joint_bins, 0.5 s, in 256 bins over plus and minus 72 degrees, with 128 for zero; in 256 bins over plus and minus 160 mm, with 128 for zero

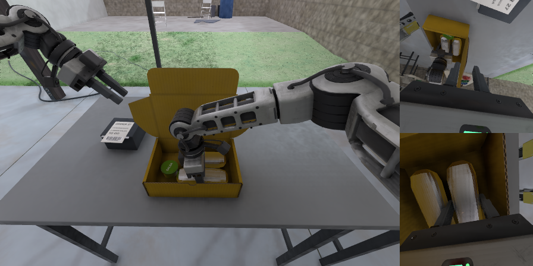R joints 92 4 -113 86 -86 80 -9, 403 -8 26, -4 -21 -98, -100 2 4, 58. L joints 103 52 -97 74 -46 79 -72, 523 224 244, 2 -64 -76, 100 -1 4, 30. Torso joints 403. Base. Head 0 42. Camera 124 0 463, 74 0 -67, 0 -100 0

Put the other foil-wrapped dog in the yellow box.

144 132 139 134 141 141 127 125 128 128 128 128 128 128 128 70 129 128 128 128 128 128
